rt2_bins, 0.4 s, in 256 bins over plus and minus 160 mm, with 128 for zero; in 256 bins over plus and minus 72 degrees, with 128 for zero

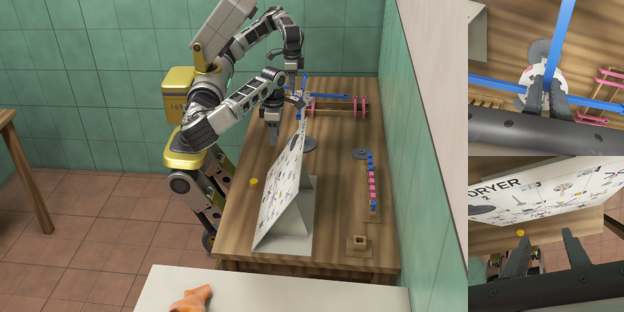R 305 -276 317, 0 0 -100, -3 -100 0, 46. L 336 147 281, 0 0 -100, 3 100 0, 11. Base. Camera 437 -1565 1165, -17 80 -58, 99 15 -8

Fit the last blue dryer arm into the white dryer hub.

0 128 128 128 128 128 128 148 129 130 125 128 128 127 255 128 128 128
